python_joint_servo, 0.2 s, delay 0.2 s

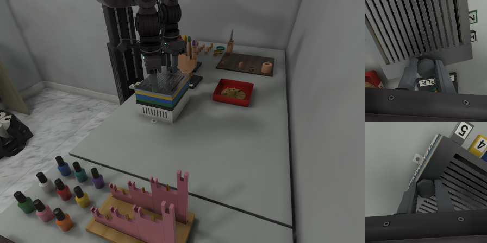R joints 97 26 -118 92 -65 5 -94, 496 -121 142, 0 0 -100, -93 36 0, 26. L joints 93 13 -112 101 -69 -1 101, 403 10 142, 0 0 -100, -97 -24 0, 26. Torso joints 820. Base. Camera 1098 -413 495, -65 45 -61, 57 82 0
right.servo_j([1.694, 0.451, -2.058, 1.598, -1.132, 0.092, -1.632])
right.gripper.move(0.026)
left.servo_j([1.629, 0.230, -1.947, 1.760, -1.202, -0.013, 1.761])
left.gripper.move(0.026)
torso.move(0.820)
base.move(0.000, 0.000, 0.000)

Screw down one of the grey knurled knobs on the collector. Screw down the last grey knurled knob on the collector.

right.servo_j([1.600, 0.485, -1.921, 1.575, -1.240, 0.021, -0.781])
right.gripper.move(0.000)
left.servo_j([1.728, 0.191, -2.058, 1.783, -1.094, 0.058, 0.911])
left.gripper.move(0.000)
torso.move(0.819)
